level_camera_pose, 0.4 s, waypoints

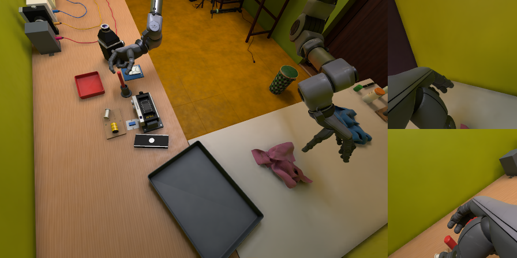R -254 555 572, -11 33 -94, -99 0 12, 42, tips 15 18 124, 23 75 126, 5 75 125, -11 40 66, -27 38 59. L 490 485 205, 4 87 -50, -94 20 27, 96, tips 15 12 123, 26 -105 124, 5 -106 125, -16 -106 122, -40 -102 103. Base. Camera 694, 10 87 48, 99 -11 0
R437639393489533406401500512042t500500500i500500500m500500500r500500500l500500500 L623621301504587450406520527096t500500500i500500500m500500500r500500500l500500500 B500500500

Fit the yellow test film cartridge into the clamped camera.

R432627389498521402400492501042t500501500r500500499l500500499 L622621301
